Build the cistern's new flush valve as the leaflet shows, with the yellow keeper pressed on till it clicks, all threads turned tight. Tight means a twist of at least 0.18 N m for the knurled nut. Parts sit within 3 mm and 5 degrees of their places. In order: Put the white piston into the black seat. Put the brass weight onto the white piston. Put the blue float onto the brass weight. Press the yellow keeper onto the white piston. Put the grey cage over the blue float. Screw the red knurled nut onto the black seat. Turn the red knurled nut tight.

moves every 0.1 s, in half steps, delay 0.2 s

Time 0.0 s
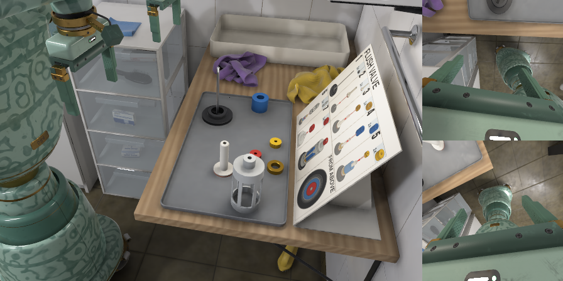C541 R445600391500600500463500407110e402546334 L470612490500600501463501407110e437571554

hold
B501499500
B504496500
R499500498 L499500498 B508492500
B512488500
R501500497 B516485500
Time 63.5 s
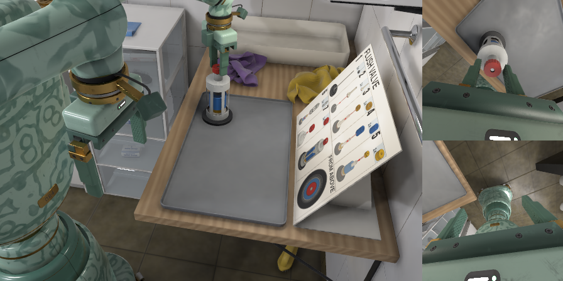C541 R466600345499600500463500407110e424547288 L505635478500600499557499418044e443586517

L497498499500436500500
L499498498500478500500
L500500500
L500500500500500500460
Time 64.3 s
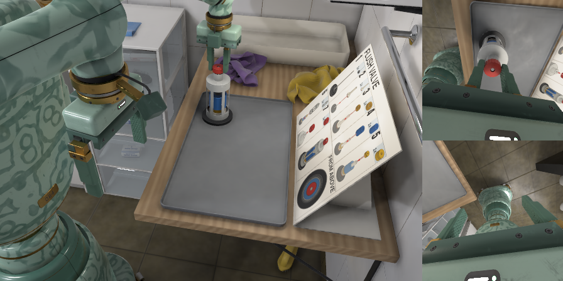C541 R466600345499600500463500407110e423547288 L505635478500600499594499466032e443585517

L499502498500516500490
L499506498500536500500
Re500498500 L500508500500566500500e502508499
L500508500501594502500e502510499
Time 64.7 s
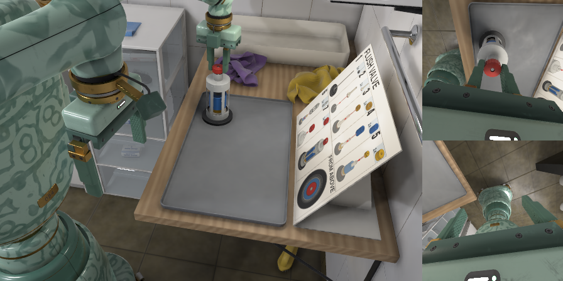C541 R466600345500600500463500407110e423547288 L505635478501600499591499458032e443585517

L500508500500606500500
L500508500502610499500
L498508501502608499500
L498508501500610500500
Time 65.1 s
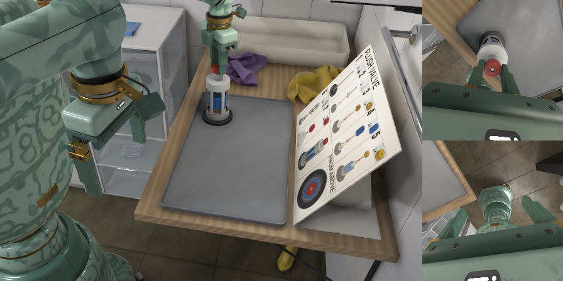C541 R466600345499600500463500407110e423547288 L505635478500600499544499410032e443586517

L498508501500608500500
L498508501502608499500
L498508501502608499500
Re500498500 L498508501500612500500e500508500
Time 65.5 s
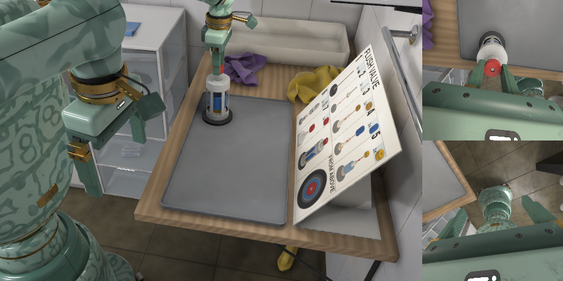C541 R466600345500600500463500407110e423547288 L505635478500600499474499403032e443586517

L499508503500610500500
L499508503502608499500
L499508503502608499500
L499508503502608499500
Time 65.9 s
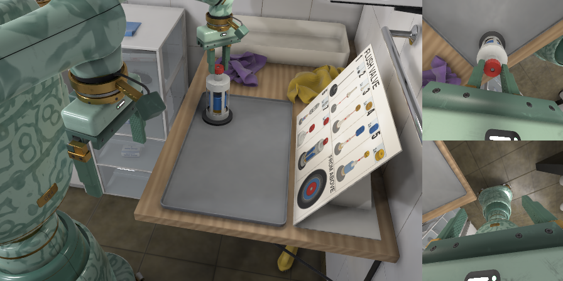C541 R466600345500600500463500407110e423547288 L505635478500600499408499462032e443587517

L499508503501608497500
L501508502499608498500
L501508502500608500500e500506500
L501508502501610497500e498508501
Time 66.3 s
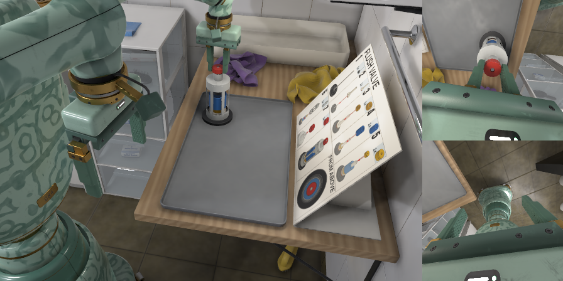C541 R466600345500600500463500407110e423547288 L505635478500600499408500540032e443586517

L501508502501610497500e497506502
Re502500499 L501508502499610498500e498504501
Re497490502 L501508502499610498500e499504503
L503508501499608498500e498502501
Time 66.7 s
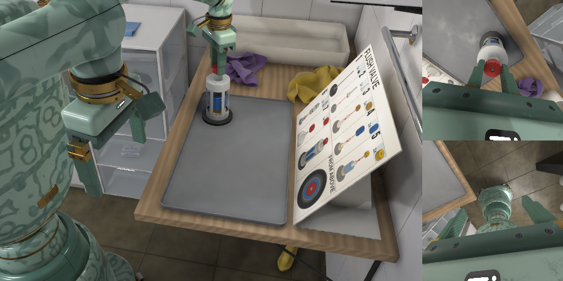C541 R466600345500600500463500407110e423547288 L505635478500600499456501590032e443587517

L501508502499608498500e498502501
L503508501500602500500e497502499
L502508499499564498500e497504499
L502508499499524498500
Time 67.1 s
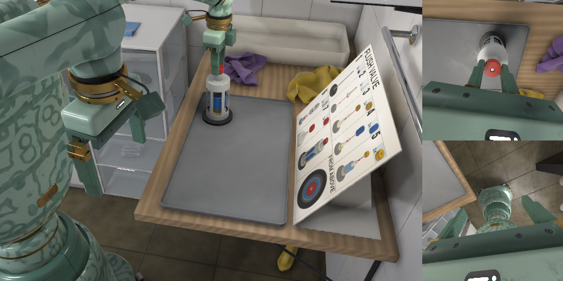C541 R466600345500600500463500407110e423546288 L505635478500600499544501590032e443588517

hold
hold
L502506499500500500512
L500504500500492500500
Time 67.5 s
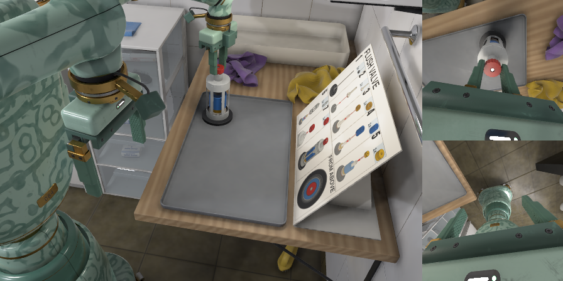C541 R466600345500600500463500407110e423546288 L505635478500600499560501580032e443588517

L500504500500454500500
L500498500500412500500
L500496500500394500500
L500498500500390500500
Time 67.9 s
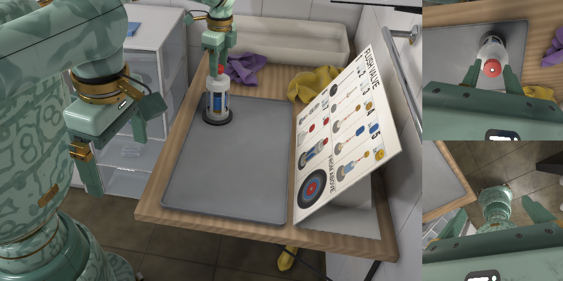C541 R466600345499600500463500407110e423546288 L505636478500600499540501592044e444588517

L500500500500390500500
L498498501500388500500
L497498499500388500500e498502501
L499498498500388500500
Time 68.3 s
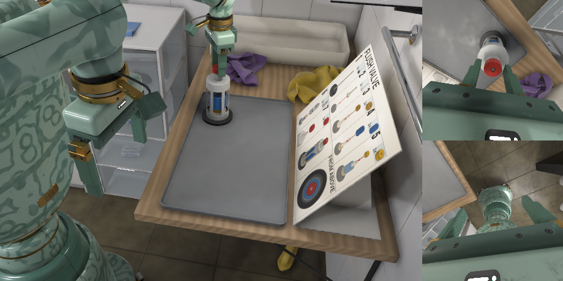C541 R466600345499600500463500407110e423546288 L505636478500600499469501595044e443587517

L500498500498388501500
L500498500498390501500
L498498501501390502500
Re502500499 L498498501501390502500e502504499
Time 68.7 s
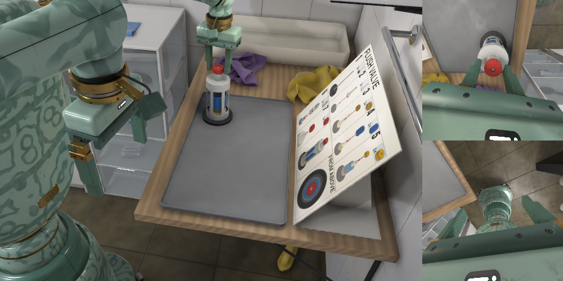C541 R466600345499600500463500407110e423546288 L505635478500600499405501531044e443587517

L500500500500388500500
L500498500500388500500
L497500499498388501500
L499498498498388501500
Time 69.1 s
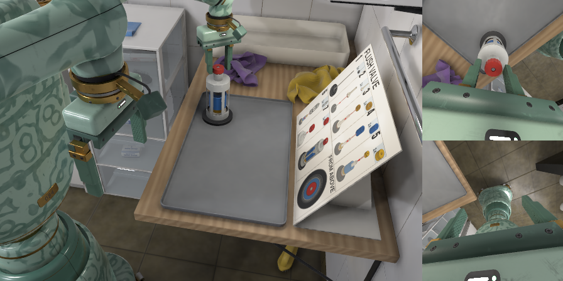C541 R466600345499600500463500407110e423546288 L505635478500600499413500450044e443587517

L500498500500388500500
L500498500501388502500
L498498501498388501500
L498498501500388500500e499502503
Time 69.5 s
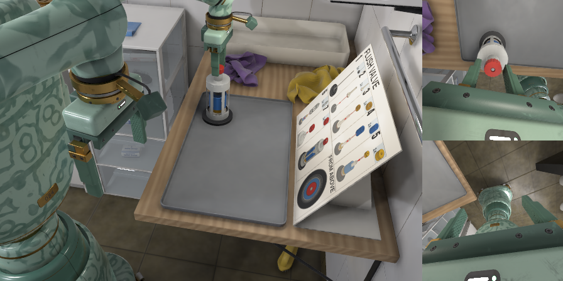C541 R466600345499600500463500407110e423546288 L505635478500600499478499402044e443586517

L498498501500388500500
L499498498500388500500
L499498498498388501500
L500498500498396501500
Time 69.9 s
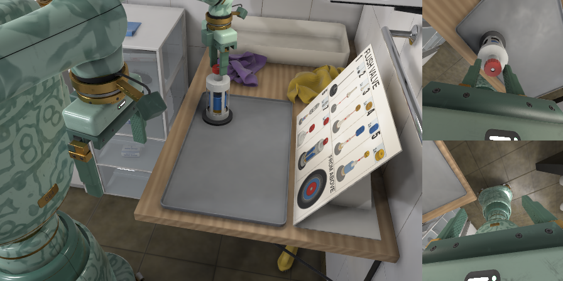C541 R466600345499600500463500407110e423547288 L505635478500600499558499419044e443586517

L500500500500434500500
L500500500500478500500
hold
L498498501500500500460
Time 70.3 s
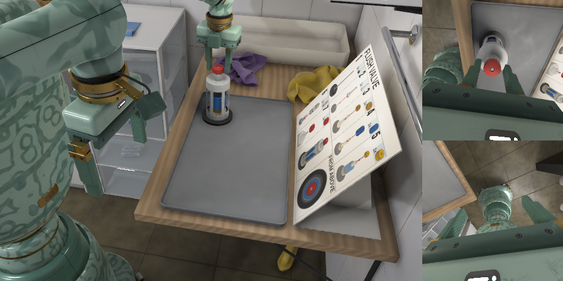C541 R466600345500600500463500407110e423546288 L505635478500600499594500466044e443585517

L497500499500500500460
L499500498500502500460
L500500500500502500490
L500500500500502500490
